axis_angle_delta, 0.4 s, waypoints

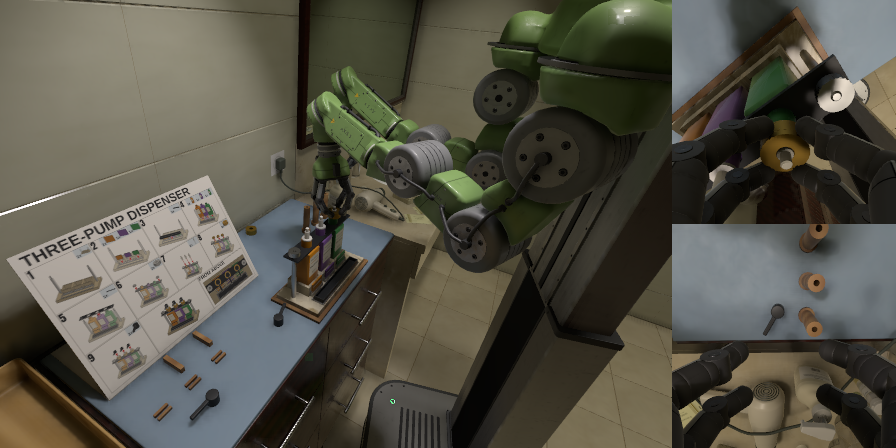R 481 -382 229, 0 0 -100, 97 -25 0, 49, tips 19 -32 146, 18 33 146, -18 32 146, -18 -32 146. L 433 -125 202, -18 12 -98, -81 -58 8, 14, tips 19 15 146, 18 -15 146, -18 -14 145, -18 14 146. Base. Camera 281 658 650, 15 -84 -52, -97 -23 8

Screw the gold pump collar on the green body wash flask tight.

right position: 0.0 0.0 0.0; rotation: -0.38 0.66 0.65 0.1; gripper: 4.9; thumb: 0.0 0.0 0.0; index: 0.0 0.0 0.0; middle: 0.0 0.0 0.0; ring: 0.0 0.0 0.0
left position: 0.0 0.0 -0.5; gripper: 0.0; thumb: -0.1 -0.4 -0.2; index: 0.1 0.7 -0.2; middle: 0.1 0.3 -0.1; ring: 0.1 -0.4 -0.1
base: 0.0 0.0 0.0
